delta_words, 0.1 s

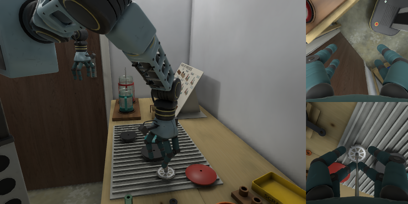R 25 356 520, -6 100 -5, -64 0 76, 43, tips 19 -29 131, 19 30 131, -19 8 129, -19 -8 128. L -386 202 1076, 0 100 0, -44 0 -90, 80, tips 19 48 131, 19 -48 131, -19 -48 131, -19 48 131. Base. Camera 1201, 0 32 95, 100 1 0

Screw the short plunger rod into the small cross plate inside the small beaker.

R left 4 down 2 away 7 cw 28 open 1i500500500m500486493r500513493 L right 0 open 1t500500500i500500500m500500500r500500500
